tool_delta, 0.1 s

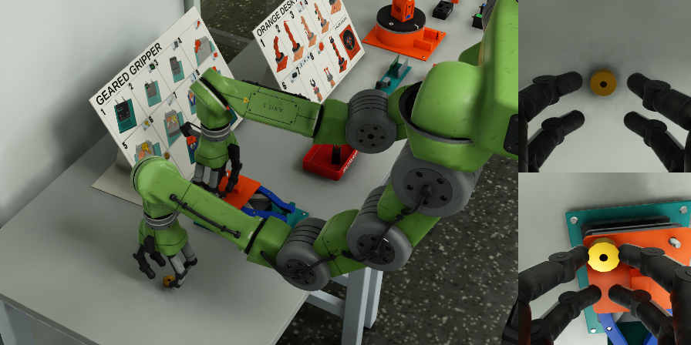R -91 1187 1263, 0 100 0, 56 0 83, 20, tips 18 -18 147, 18 18 147, -18 10 145, -18 -11 145. L -188 1235 1070, 0 100 0, 87 0 -50, 34, tips 18 25 146, 18 -25 146, -18 -25 147, -18 25 146. Base. Camera 2130, 0 67 74, 100 0 0

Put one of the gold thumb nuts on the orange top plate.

R500500501500500500485t500505498i499495498m500503501r500497501 L500500500500500500499t500500500i500500500m500500500r500500500 B500500500
